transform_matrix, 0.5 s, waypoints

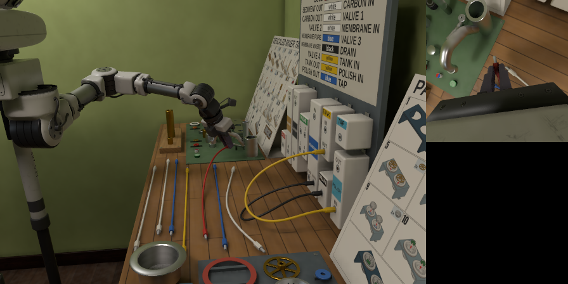R 775 271 92, 39 31 -87, 62 -78 -1, 11. Base. Camera 659 -950 505, 5 95 -31, 100 -6 -4
matrix: 0.681 0.622 0.386 0.775 0.537 -0.783 0.315 0.271 0.498 -0.007 -0.867 0.092; gripper: 0.011
base: 0.000 0.000 0.000

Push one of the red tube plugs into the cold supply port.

matrix: 0.861 0.027 0.509 0.904 0.023 -1.000 0.014 0.279 0.509 -0.001 -0.861 0.081; gripper: 0.000
